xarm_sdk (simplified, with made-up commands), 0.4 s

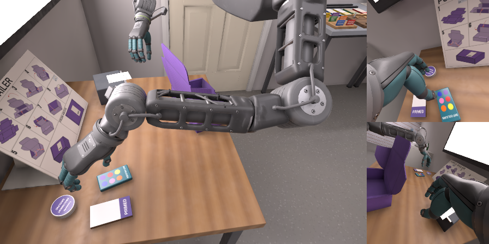R 363 -65 874, -3 37 -93, 63 73 27, 37, tips 15 21 124, 21 73 126, 4 72 126, -13 73 122. L 604 377 831, 6 -18 -98, -97 -26 -1, 60, tips 15 -10 124, 21 -84 126, 4 -84 126, -12 -85 121. Base. Camera 501 725 1275, -26 -67 -69, -94 34 2
right.set_servo_cartesian([363.1, -64.7, 874.3, 164.1, -14.8, 143.2])
right.set_gripper_position(325)
right.move_thumb(14.8, 20.6, 124.3)
right.move_index(21.2, 72.6, 125.7)
right.move_middle(4.0, 72.2, 125.6)
right.move_ring(-12.8, 73.5, 122.0)
left.set_servo_cartesian([603.6, 377.2, 830.5, -179.5, -10.8, -75.2])
left.set_gripper_position(527)
left.move_thumb(15.1, -9.7, 124.3)
left.move_index(21.2, -83.9, 125.5)
left.move_middle(4.0, -84.5, 125.7)
left.move_ring(-12.4, -85.3, 121.4)
base.move(0.0, 0.0, 0.0)

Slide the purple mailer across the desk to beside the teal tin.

right.set_servo_cartesian([282.3, -67.9, 859.6, 173.2, -8.1, 162.1])
right.set_gripper_position(322)
right.move_thumb(14.7, 20.6, 124.4)
right.move_index(21.2, 72.7, 125.7)
right.move_middle(4.0, 71.8, 125.1)
right.move_ring(-12.8, 73.3, 122.0)
left.set_servo_cartesian([612.4, 344.6, 848.7, -171.8, -27.0, -96.8])
left.set_gripper_position(532)
left.move_thumb(15.2, -9.2, 124.3)
left.move_index(21.2, -84.1, 125.6)
left.move_middle(4.0, -84.7, 125.8)
left.move_ring(-12.4, -85.1, 121.3)
base.move(0.1, 0.0, 0.0)
